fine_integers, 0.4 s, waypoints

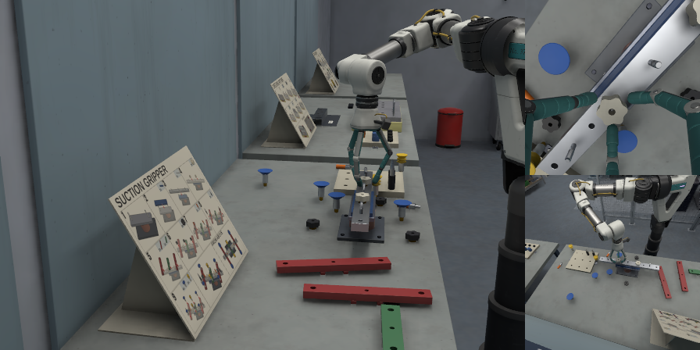R 224 -414 119, 0 0 -100, 97 -25 -1, 44, tips 0 -29 199, 25 14 199, -24 14 199. Base. Camera 907 1117 603, -24 -93 -27, -97 25 0
22415,-41390,11931,-24777,-19246,47,4363,0,-2850,19910,2461,1416,19918,-2408,1380,19932,0,0,0

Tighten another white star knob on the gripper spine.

22413,-41455,11983,-24050,-20155,41,4270,0,-2771,19903,2501,1464,19911,-2431,1350,19929,34,7,7
